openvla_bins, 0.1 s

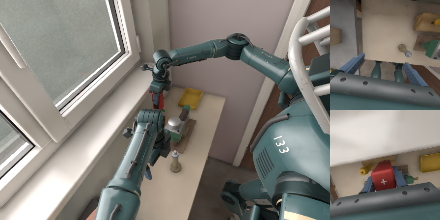R -32 -53 867, -10 65 75, 37 -68 63, 42. L -23 174 638, 7 70 71, 50 -64 59, 110. Base. Camera 817, -7 -70 -71

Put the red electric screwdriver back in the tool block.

129 132 132 128 128 128 79 128 128 128 128 128 128 255 128 128 128
